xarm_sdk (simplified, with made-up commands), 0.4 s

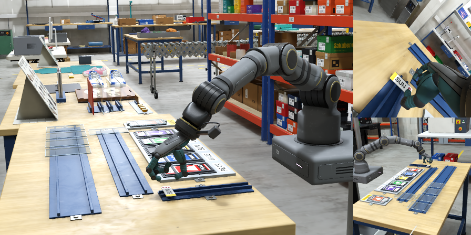R 610 324 26, 0 0 -100, 100 0 0, 19, tips 14 17 91, 14 61 91, 5 36 62. Base. Camera 849 1494 423, -21 -96 -20, -97 22 -2
arm.set_servo_cartesian([610.4, 323.6, 26.1, -179.8, 0.1, 89.8])
arm.set_gripper_position(199)
arm.move_thumb(13.7, 17.0, 90.8)
arm.move_index(13.8, 60.9, 91.3)
arm.move_middle(5.3, 36.1, 61.7)
base.move(0.0, 0.0, 0.0)

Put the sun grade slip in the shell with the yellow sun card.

arm.set_servo_cartesian([613.3, 332.7, 18.4, -180.1, -0.1, 89.9])
arm.set_gripper_position(196)
arm.move_thumb(13.9, 17.4, 90.0)
arm.move_index(13.8, 61.5, 92.1)
arm.move_middle(5.2, 36.1, 61.4)
base.move(-0.1, 0.0, 0.0)
